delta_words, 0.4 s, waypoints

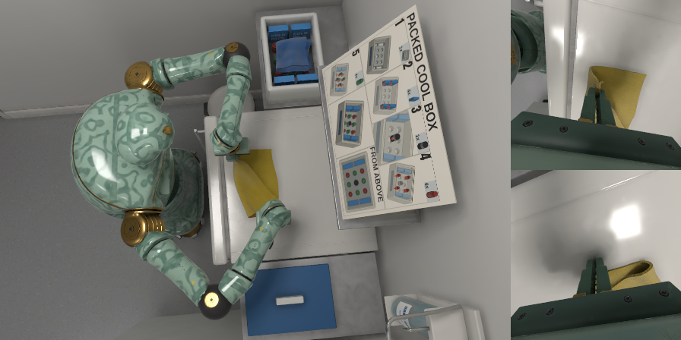R 59 1262 85, 1 100 -1, -100 1 -2, 4. L -68 1190 307, 8 100 2, 100 -8 2, 5. Base. Camera 1277, 0 98 21, 100 0 0

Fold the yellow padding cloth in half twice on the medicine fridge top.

R right 0 open 3 L right 1 down 5 tipright 1 close 5 B500500500
